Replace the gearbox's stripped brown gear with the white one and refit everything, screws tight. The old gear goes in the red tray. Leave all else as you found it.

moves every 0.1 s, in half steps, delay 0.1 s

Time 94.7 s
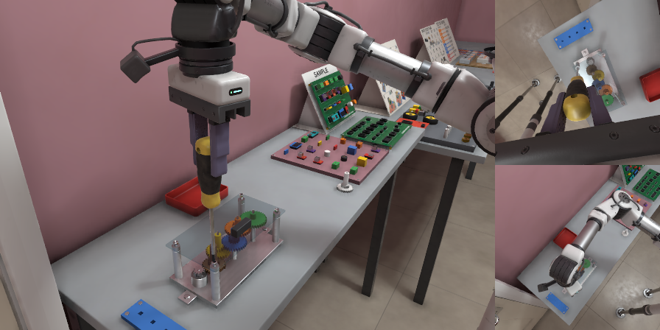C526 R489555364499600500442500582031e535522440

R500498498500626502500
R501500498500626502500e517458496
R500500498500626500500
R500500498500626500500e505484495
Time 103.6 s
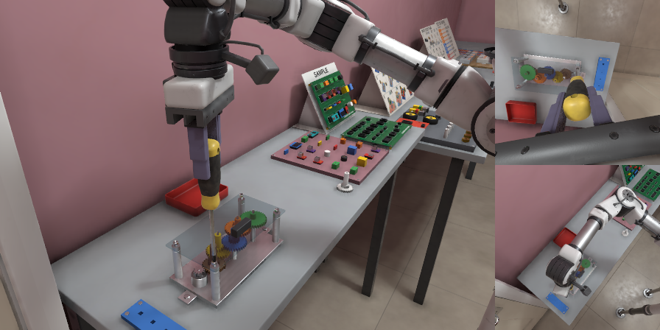C526 R489556364502600500483500401031e536517439

R500504500498370499500
R500504498498372499500e496508499
R500504498500372500500
R501504498500372500500e498504499
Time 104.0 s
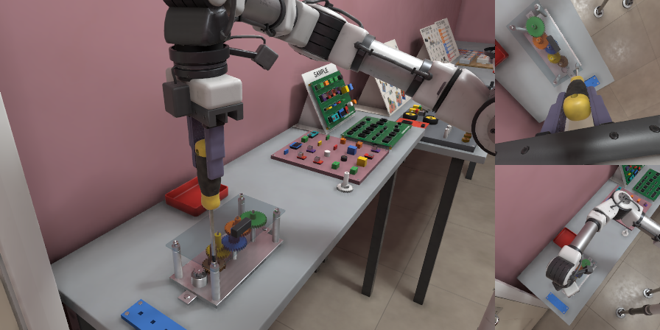C526 R489556364501600501565500424031e534521439

R502504500498370500500e500500502
R500504500498370499500
R502504500498370500500e503496503
R502504500500372500500
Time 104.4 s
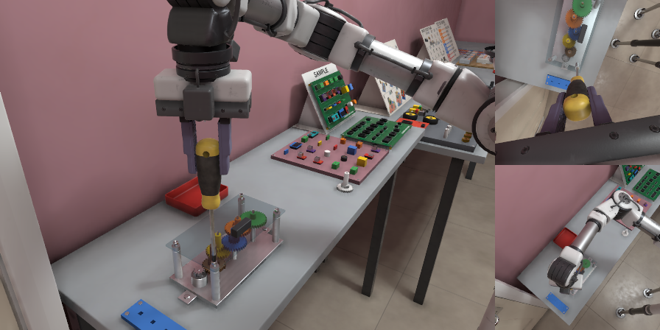C526 R489556364500600501600500502031e534521439

R502504500498372500500e501504504
R500504500498372499500e503498505
R500504500498372499500
R502504500498370499500e501506506
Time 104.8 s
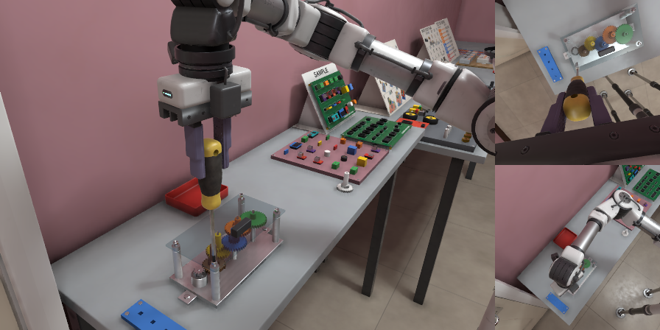C526 R489556364499600501571500571031e535521439

R502504500498370500500e504502507
R500504502498372499500
R500504502498372499500e499508504
R498504500500370498500e501504504
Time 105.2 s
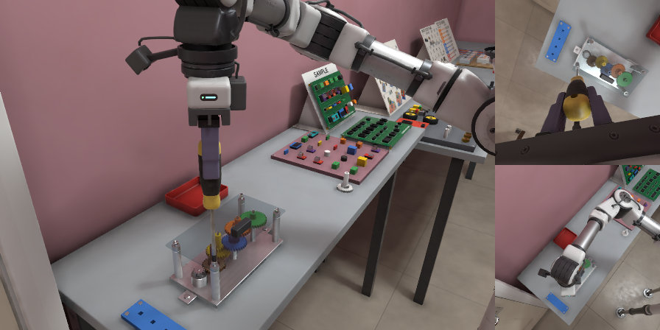C526 R490556364498600500491500600031e535522440

R500500500500400498500
R500492500500452498500
R500488500500518500500
R501488498500576500500
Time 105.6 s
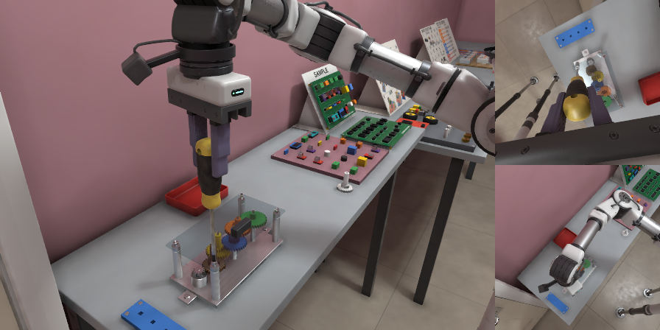C526 R489555365499600499433500574031e535522440

R501494498500612500500
R500498498500624500500
R500500498500626500500e510474498
R500500498500626502500
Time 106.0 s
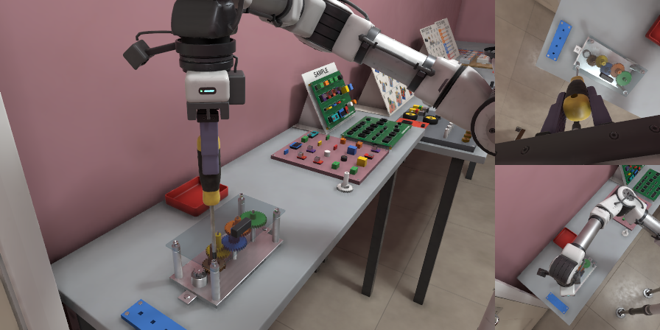C526 R490554364499600500501500600031e537517440

R500498498502626501500
R500498498502626500500e504484493
R500498498500626500500e501494496
R498500500500626502500e500498498
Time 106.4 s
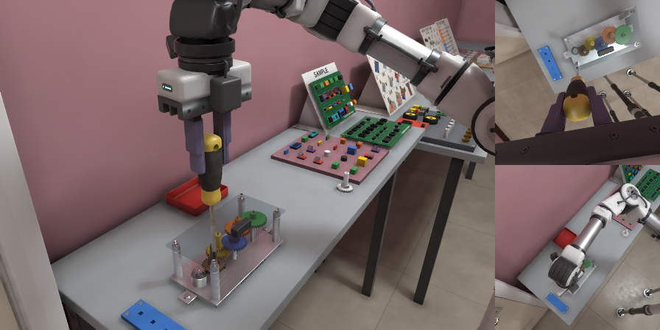C526 R490554364500600501577500564031e538512439

R496500501500626502500e500498498
R498500500500626502500e497502497
R498500500500626500500e498504499
R498500500500626500500
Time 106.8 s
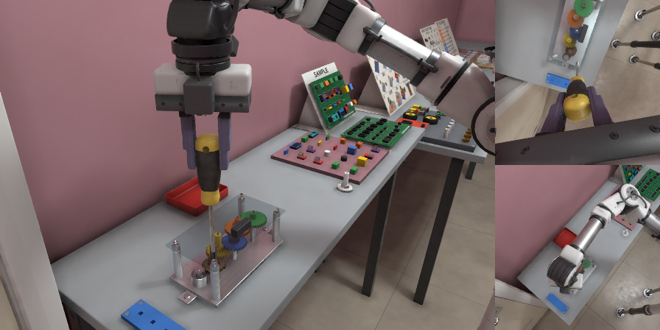C526 R489554364500600501598500482031e538512438

R498498500500626500500e500500500
R500498502502626501500
R500500502502626500500e497510503
R500500502502626500500
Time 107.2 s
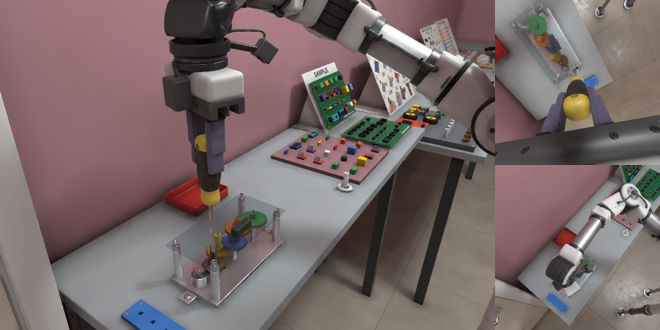C526 R489554364501600501550500413031e538511438

R499502502500626500500e501502504
R499500502502626501500e500508506
R502500501500626502500e500508506
R502500501502626500500e499508504
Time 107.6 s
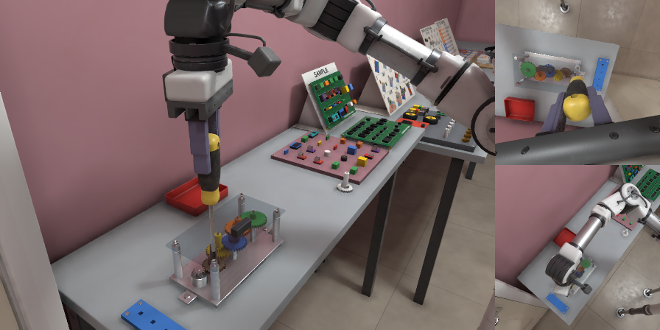C526 R489554364501600500466500406031e539512439

R502498501500600500500e501504504
R500498500500554500500
hold
hold
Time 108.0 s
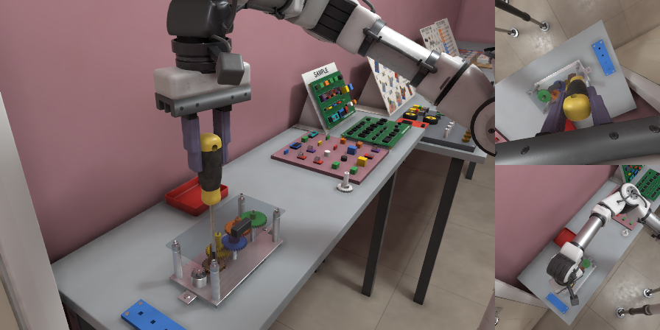C526 R489554365501600499421500439031e539512440

R500500500500500500500
hold
R500504500
R500506500
R500510500
R500510500500492500500
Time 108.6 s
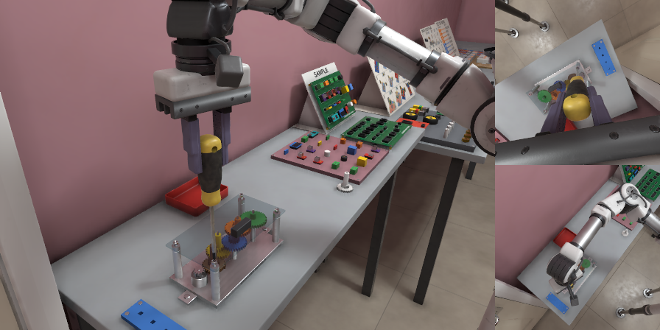C526 R489555365501600499421500439031e539513440

R500508498500452500500
R500504498500406498500
R498504499500378498500
R498504499500372498500
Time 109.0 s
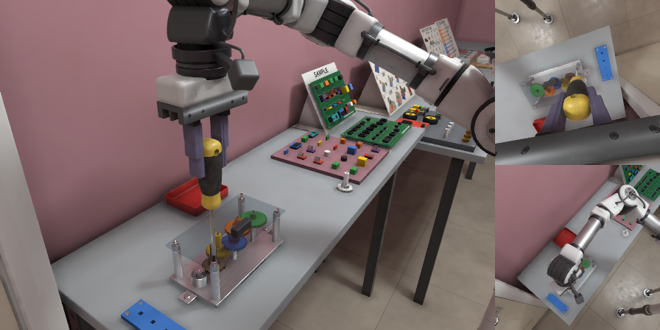C526 R489556364501600500443500418031e537515440

R500504498498372499500
R500504498498372499500e492520500
R500504500498372499500e496510499
R501504498498370500500
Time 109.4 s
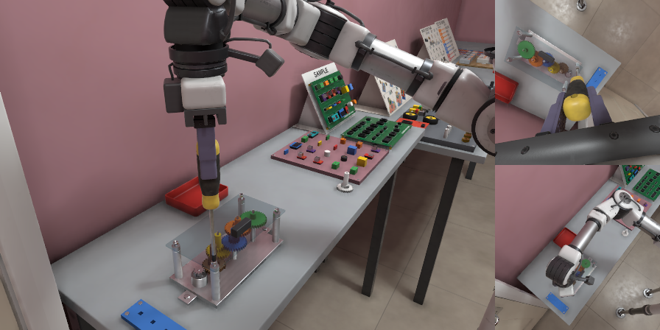C526 R489556364502600500526500403031e534521439

R501504498500370500500e500498498
R501504498500370500500
R500504498498372499500e499506502
R500504500498372499500e503500505
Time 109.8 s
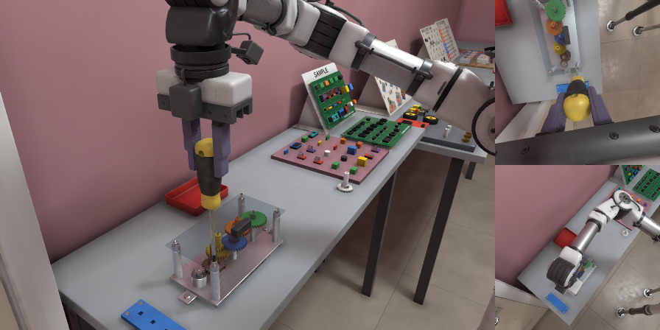C526 R489556364501600502591500459031e534521438

R502504500498372499500
R502504500498370500500e503498505
R502504500498370500500e504500507
R502504500498372499500
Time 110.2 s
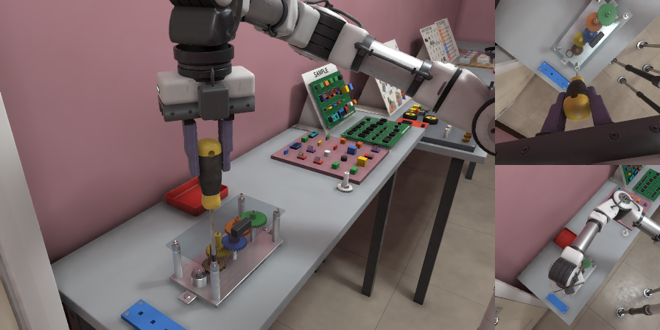C526 R489556364499600502590500544031e534521439

R502504500498372499500e501504506
R500504500500370498500e501504506
R500504502498370499500
R500504502498372499500e504502507
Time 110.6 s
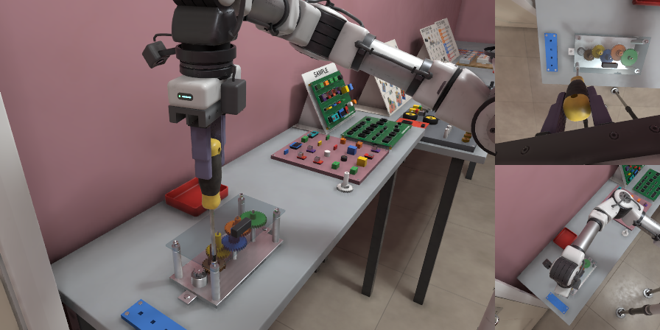C526 R490556364499600501523500597031e535521440

R500504502498372499500
R500502500500380498500
R500496500500424498500
R500490500500484498500
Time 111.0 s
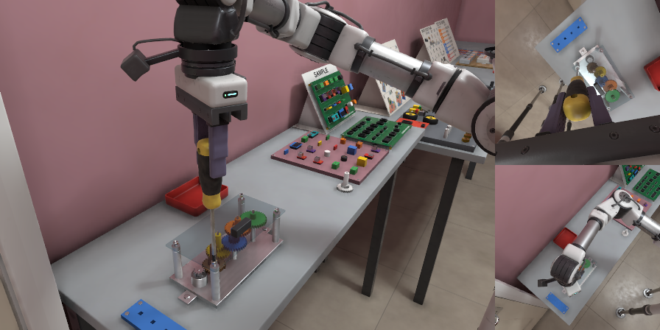C526 R490556365498600499442499581031e535523441

R502488500500550500500
R501490498500596500500
R500496498500620500500
R500498498500626500500
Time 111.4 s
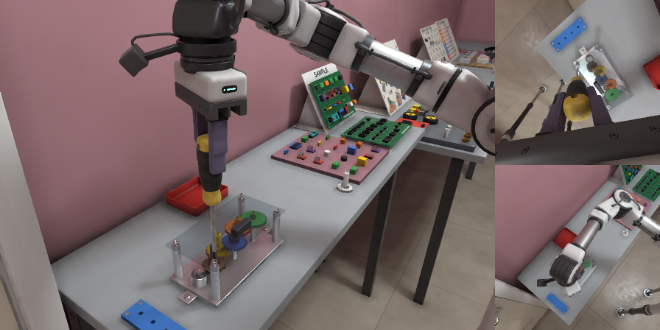C526 R490554364499600500459500591031e535521440

R500500498500626502500e509474496
R500500498502626501500
R500500498500624500500
R498498499500626500500e508472492
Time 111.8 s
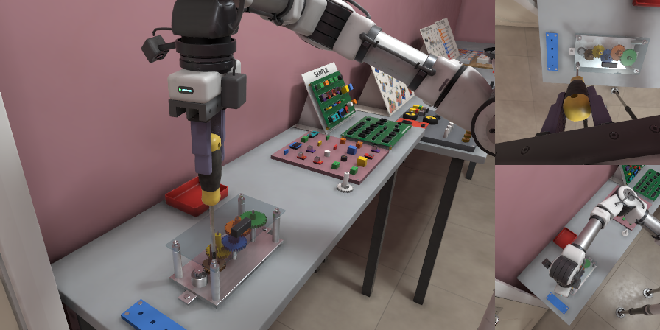C526 R490554364499600501543500590031e537515439

R498498499500626502500e501490496
R498500500502626501500
R498500500500626500500e497502497
R498500500500626500500
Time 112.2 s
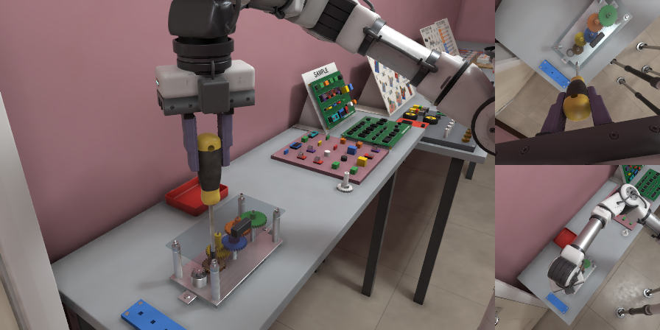C526 R489554364500600502597500526031e538511438

R498500500500626500500e498506499
R499498502502626501500e500498500
R500500500502626501500e498502500
R500500502502626501500e502498501
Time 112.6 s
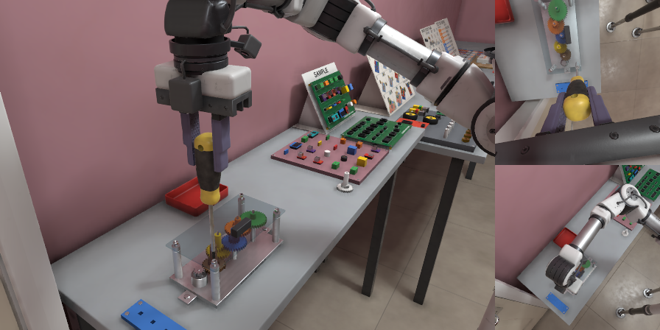C526 R489554364501600501588500452031e538512438

R500500502500626500500e501502504
R499500502500626500500e504502507
R500498502500626500500e503496503
R500500502502626501500e499508504
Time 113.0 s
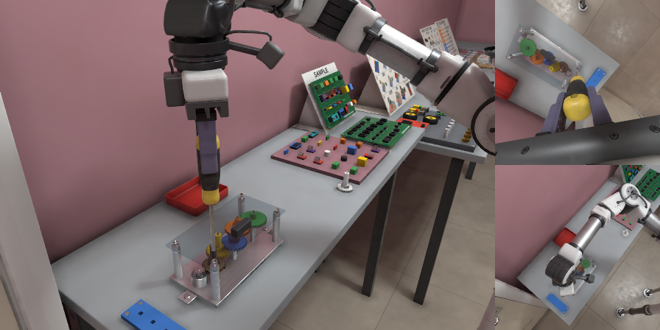C526 R489554364502600500509500400031e538511439

R500498502502626501500e501504504
R500500502500618500500e501502504
R502500501500578500500
R502500500500534500500
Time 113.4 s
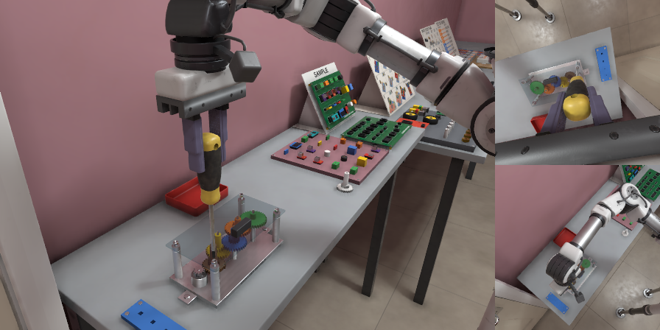C526 R489554365501600499438500421031e539512439

hold
hold
hold
R498502500
R498506500
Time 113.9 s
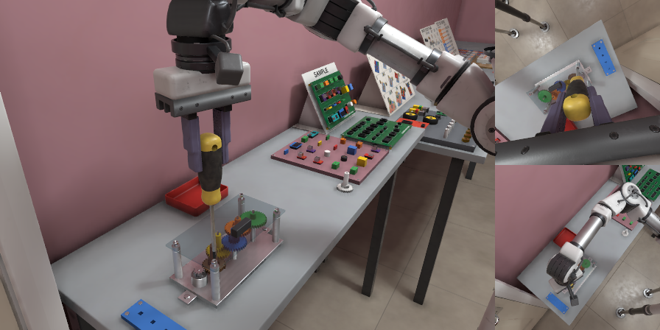C526 R489554365501600499421500439031e539511439

R498510500
R500512500500492500500
R500508500500452500500e488524501
R500504498500406500500
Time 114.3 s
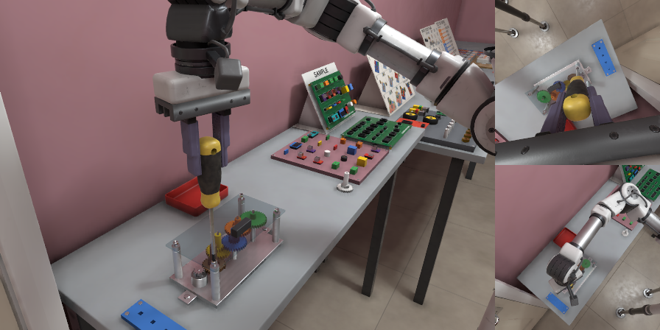C526 R489556365501600499422500438031e539512440

R498504499500378498500
R498504499500372498500
R500504498498372500500
R500504500498372500500
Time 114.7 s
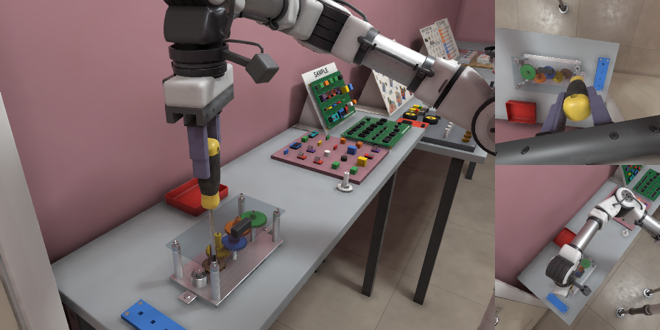C526 R489556364502600500483500401031e535518439

R500504500498372500500e495508497
R500504498500372500500
R501504498500372500500e501494498
R500504498500370500500e500498498
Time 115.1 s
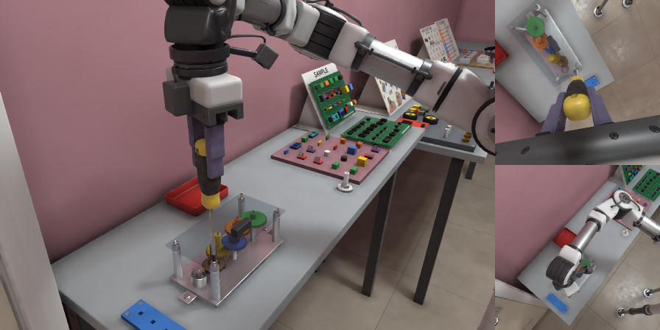C526 R489556364501600501565500424031e534521439

R500504500498370500500
R502504500498370500500e503498503
R502504500498372500500
R501504498500372500500e501502504
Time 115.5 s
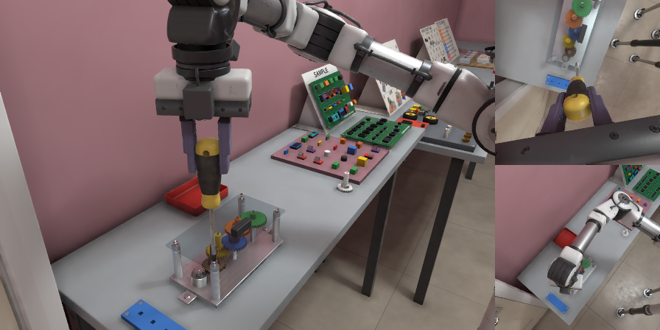C526 R489556364500600501600500502031e534521439

R500504500500372500500e501500504
R500504500498370499500
R500504502498370499500e504500507
R500504500498370500500e504500507
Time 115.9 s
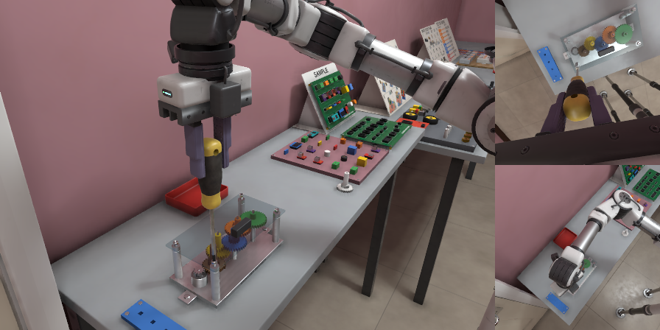C526 R489556364499600501563500578031e534521439

R500504500498372500500
R500504500498372500500e503500505
R500504500498372499500
R500502502498380499500
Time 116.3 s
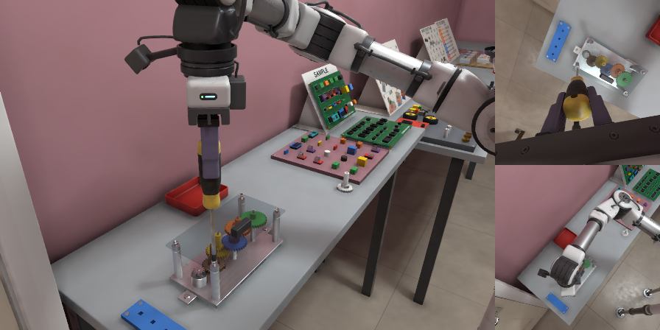C526 R490556364498600500480499598031e535522440

R500496500500426498500
R500490500500484498500
R501488498500550500500
R501490498500596502500
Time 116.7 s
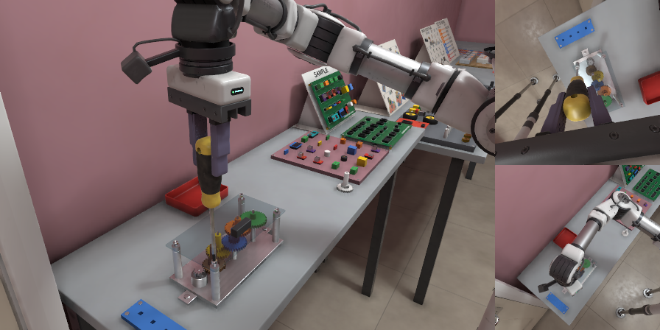C526 R489555365499600499434500575031e534523440

R500496498500620500500
R500498498500624500500
R500500498500624500500e509474496
R500500498500626502500
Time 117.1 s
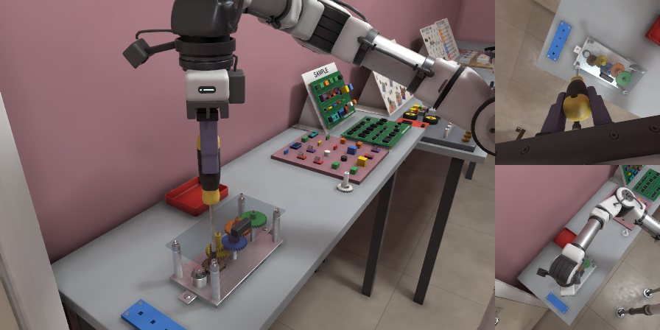C526 R490554364499600500501500600031e536517440

R500500498500626502500
R498500500500626500500e511472493
R498498499500626500500e500492494
R498500500500626500500
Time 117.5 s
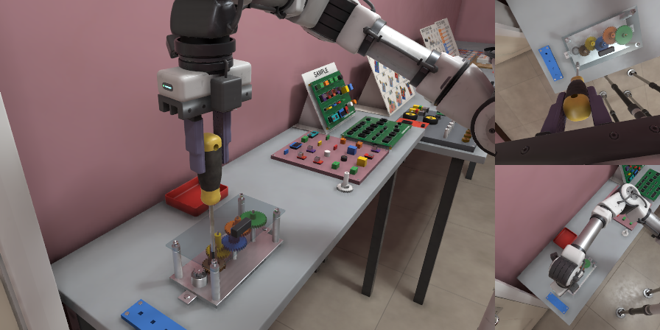C526 R489554364499600501577500564031e539511439

R498500499502626501500e497502497
R498498500502626501500
R498500500500626500500e494510500
R499498502500626500500
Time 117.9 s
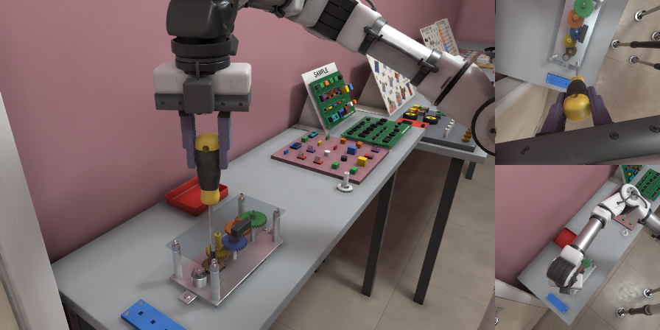C526 R489554364500600502600500493031e538511438

R500502502500626500500e497510503
R500498502502626501500e502498500
R500500502502626501500e497510503
R499498502502626500500e500498502
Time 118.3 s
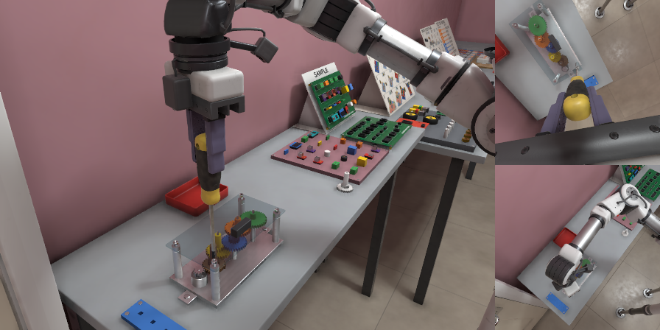C526 R489554364501600500559500419031e538512438

R500500502500626500500e503498503
R500500502500626502500e503500505
R502500501502626501500e503502505
R500500502502618500500e501500504
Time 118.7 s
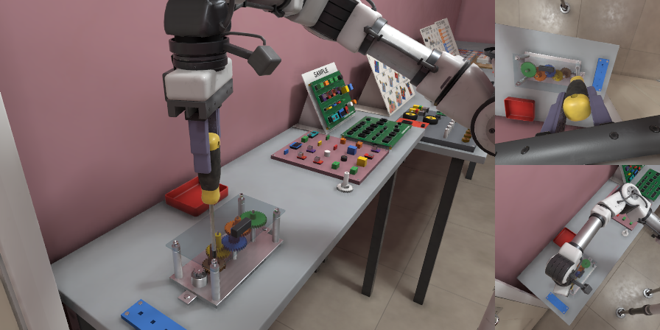C526 R489554364501600499466500406031e539512439

R500500500500578500500
R500500500500534500500
hold
hold
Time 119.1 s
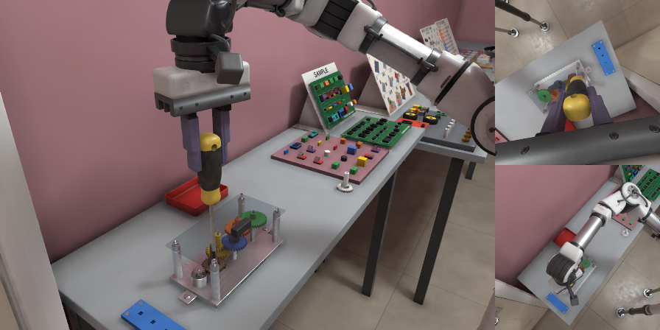C526 R489554365501600499421500439031e539511439

hold
R500502500
R500506498
R500510498
R500512498500492500500
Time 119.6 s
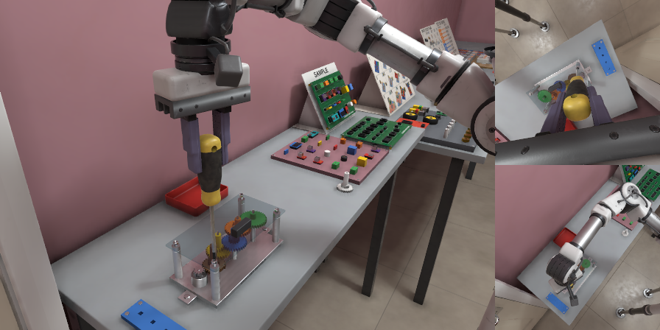C526 R489555364501600499421500439031e539511439

R500508500500452500500
R500504500498406499500e484536502
R498504500498378499500
R498504499498372499500
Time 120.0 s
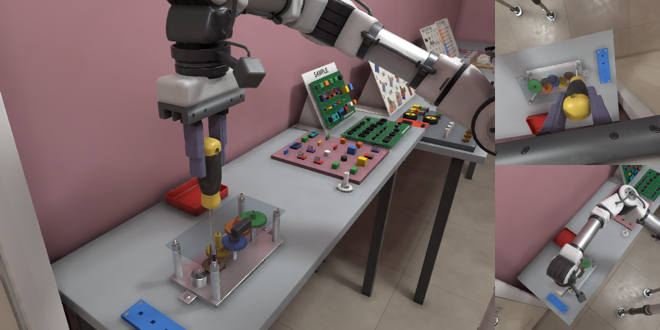C526 R489556364501600499452500412031e537514439

R500504498500372500500
R500504498500372500500
R500504498498372500500e496508499
R500504498498372499500
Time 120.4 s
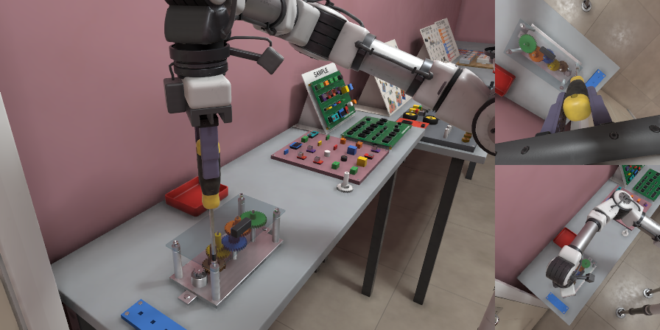C526 R489556364502600501537500407031e534521439

R500504498498372500500e502496501
R501504498498370500500e500500500
R502504500498370500500
R502504500498372500500e501502504
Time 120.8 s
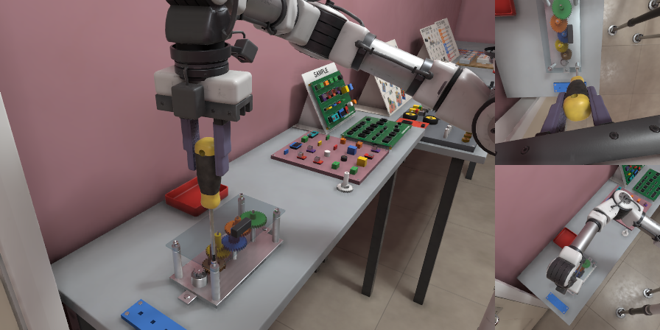C526 R489556364501600502595500469031e534520438

R500504500498372499500
R501504498500372498500e500502502
R502504500500372500500e506496507
R502504500498372500500
